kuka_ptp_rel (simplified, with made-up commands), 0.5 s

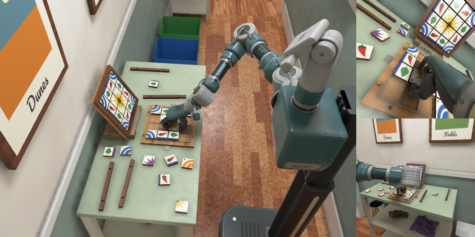R joints 76 72 -106 126 25 -50 83, 467 -211 14, 7 9 -99, 100 -1 7, 25, tips 16 20 107, 16 74 107, 6 45 63, -11 43 56, -22 42 51. Torso joints 707. Base. Camera 357 698 1105, 7 -67 -74, -100 -10 0

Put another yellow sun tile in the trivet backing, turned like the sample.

PTP_REL {A1 0.82, A2 0.94, A3 0.00, A4 -1.18, A5 5.47, A6 2.89, A7 -2.62}
GRIP(26.4)
SET_thumb({thumb_x -0.4, thumb_y -10.7, thumb_z 2.1})
SET_index({index_x -1.4, index_y 11.6, index_z 2.7})
